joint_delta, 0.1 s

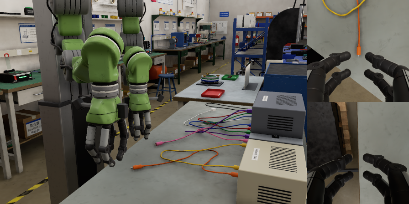R joints 41 -33 87 55 54 -140 -77, 359 -439 190, 0 0 -100, 0 100 0, 18, tips 18 -17 147, 18 17 147, -18 17 147, -18 -17 147. L joints -59 -6 36 84 63 -151 -106, 284 -137 130, -1 0 -100, 68 -74 -1, 25, tips 18 20 146, 18 -21 147, -18 -21 146, -18 21 146. Torso joints 802. Base. Camera 719 -964 487, -40 88 -25, 91 41 -2

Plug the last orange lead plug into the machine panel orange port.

R500500500500500500500499t500499500i500501500m500500500r500500500 L499527405519410613414500i500500500m500500500r500501500
